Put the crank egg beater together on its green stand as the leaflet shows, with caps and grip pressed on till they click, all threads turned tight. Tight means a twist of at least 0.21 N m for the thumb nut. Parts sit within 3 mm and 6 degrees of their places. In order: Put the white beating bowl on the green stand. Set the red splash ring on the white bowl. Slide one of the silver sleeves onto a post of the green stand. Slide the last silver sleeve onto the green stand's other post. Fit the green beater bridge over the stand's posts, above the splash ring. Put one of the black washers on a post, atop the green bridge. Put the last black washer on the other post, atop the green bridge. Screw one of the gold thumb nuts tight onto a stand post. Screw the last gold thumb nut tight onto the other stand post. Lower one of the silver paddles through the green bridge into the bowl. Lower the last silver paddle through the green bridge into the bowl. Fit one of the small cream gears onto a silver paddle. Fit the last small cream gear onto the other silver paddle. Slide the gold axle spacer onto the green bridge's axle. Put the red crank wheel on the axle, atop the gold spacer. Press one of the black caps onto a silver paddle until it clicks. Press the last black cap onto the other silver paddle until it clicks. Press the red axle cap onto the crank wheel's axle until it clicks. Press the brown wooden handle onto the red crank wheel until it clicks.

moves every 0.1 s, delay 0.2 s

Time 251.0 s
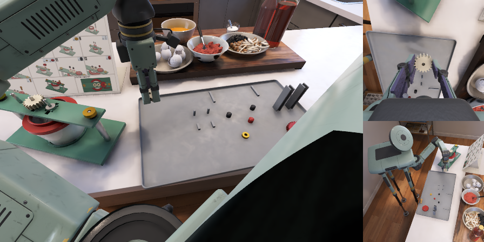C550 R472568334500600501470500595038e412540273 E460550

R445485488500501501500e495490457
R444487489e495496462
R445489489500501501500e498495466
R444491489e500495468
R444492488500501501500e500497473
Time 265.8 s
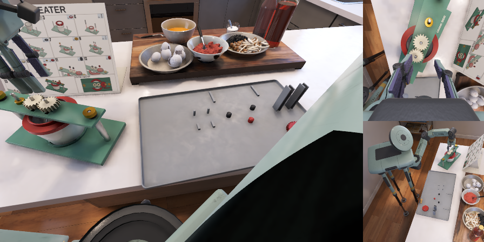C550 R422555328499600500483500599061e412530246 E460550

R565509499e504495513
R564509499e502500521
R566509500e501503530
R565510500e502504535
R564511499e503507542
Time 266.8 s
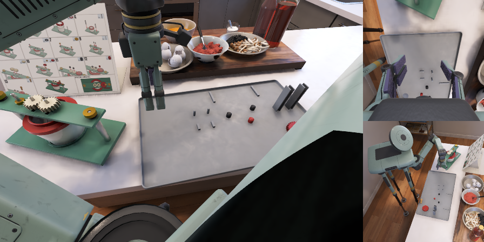C550 R489565328499600500483500599081e419530278 E460550

R564511500e535506554
R564511499e540507552
R563511499e546510551
R564511500e550506544
R565512500e554506539
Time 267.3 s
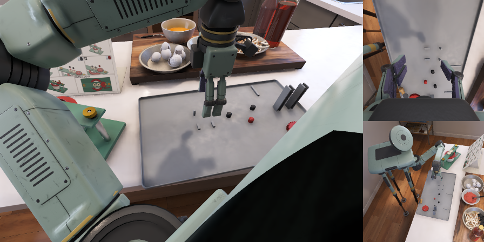C550 R523570328499600500483500599081e439532306 E460550

R565511500e557507535
R565511499e558505529
R564511500e559504522
R564511500e562513521
R565512500e563514516
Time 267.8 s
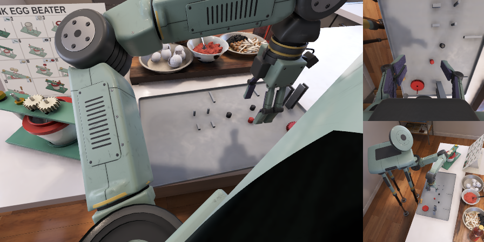C550 R556576328499600499483500599081e469535323 E460550

R565512500e561508508
R563513500e558505502
R555516500e551508500
R542521501
R522523501
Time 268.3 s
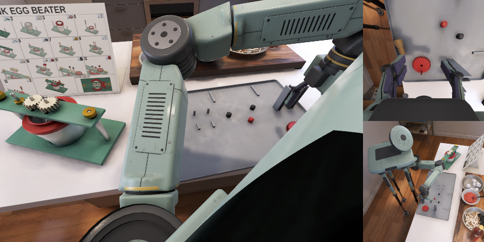C550 R589583327499600499483500599081e501540327 E460550

R508517501
R501509501
hold
R500500501
hold
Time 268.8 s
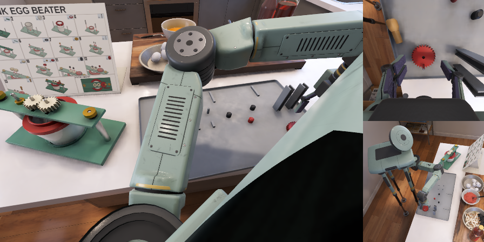C550 R594590328500600500483500599081e505543328 E460550

R500505500
R499515500
R499521500
R499522501
R500517500
R500510500
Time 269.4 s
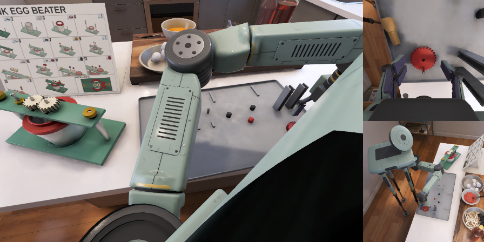C550 R594596328500600500483500599081e505546329 E460550

hold
R500501500
R500500500500500500460
R500500500500500500460
R500500500500500500460
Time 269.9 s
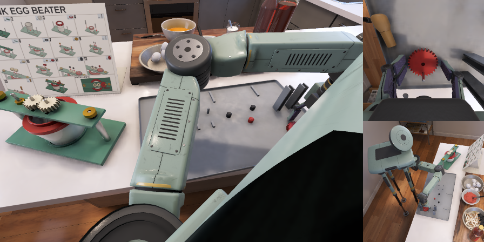C550 R594600328500600500483500599081e504547330 E460550

R500500500500500500460
R500500500500500500460
R500500500500500500490
R500500500500500500490
R500500500500500500490
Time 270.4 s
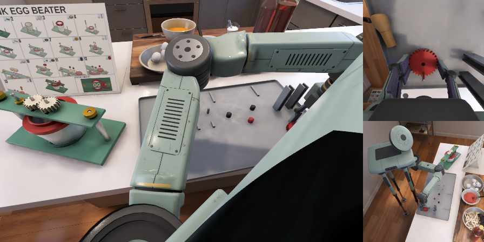C550 R594599328500600500483500599063e504547330 E460550

hold
hold
R498490500500499500500
R492481500500497500500
R474477500500489500500
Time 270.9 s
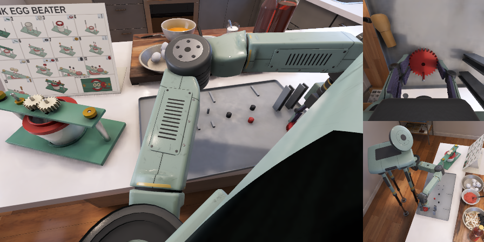C550 R594598328500600500483500598062e504546330 E460550

R455480500500482500500
R442482500500477500500
R436484500499474501500e439494496
R436485500499474501500e441504495
R435486500499473501500e439502489
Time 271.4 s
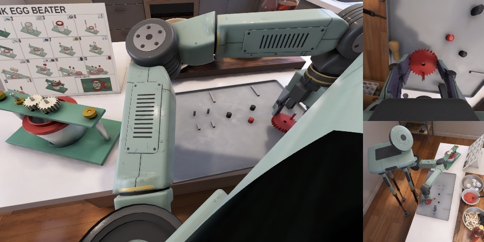C550 R571588327501600501452500588062e481540328 E460550

R434485500499473501500e439495481
R435485499499474501500
R435485500499473501500
R436486500499474501500
R435485500499473501500
